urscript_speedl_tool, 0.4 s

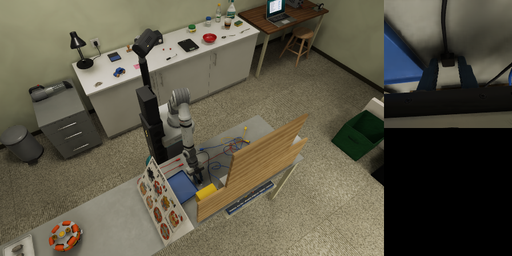R 40 1463 705, 29 82 -50, 87 0 50, 30. Base. Camera 1481, 0 78 62, 100 1 0

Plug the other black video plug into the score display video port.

speedl(in_tool([0.006, 0.001, 0.006, 0.00, 0.00, 0.00]), a=5)
rq_move(176)
set_base([0.000, 0.000, 0.000])
